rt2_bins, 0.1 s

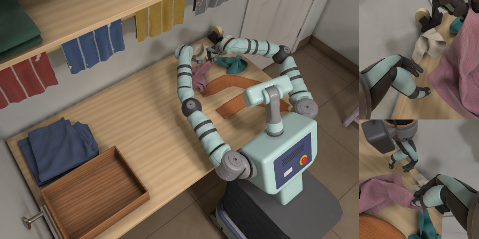R 684 -101 924, 1 0 -100, 100 -6 1, 0, tips 12 31 106, 18 41 105, 2 43 105. L 777 -19 868, 1 -1 -100, -74 67 -2, 38, tips 11 -14 103, 19 -64 106, 3 -64 105. Base. Camera -118 731 2052, 44 -35 -83, -60 -80 2

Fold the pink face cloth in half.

0 128 128 128 128 128 128 255 128 128 128 128 128 128 128 128 128 129 125 120 128 128 127 135 128 128 129 128 128 128 128 128 128 128 128 128
